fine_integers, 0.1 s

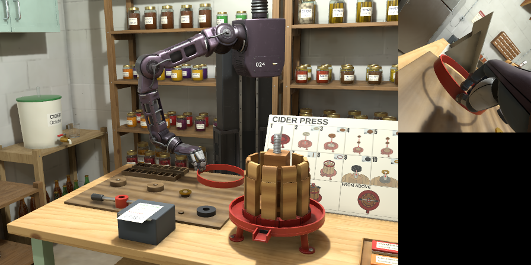R 210 -306 56, 34 33 -88, 63 61 47, 0, tips 13 36 103, 17 46 105, 1 44 105, -11 48 102, -24 42 92. Base. Camera 1655 -744 526, -94 28 -22, 29 96 -2
21035,-30589,5617,11200,26505,6631,0,1296,3573,10306,1711,4587,10513,87,4398,10478,-1081,4807,10154,-2370,4194,9190,0,0,0

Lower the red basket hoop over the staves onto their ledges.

21193,-30534,7382,11183,26463,6713,4,1754,6482,8542,1623,2476,9392,381,3372,9901,-977,4536,10017,-2361,4190,9191,0,7,0
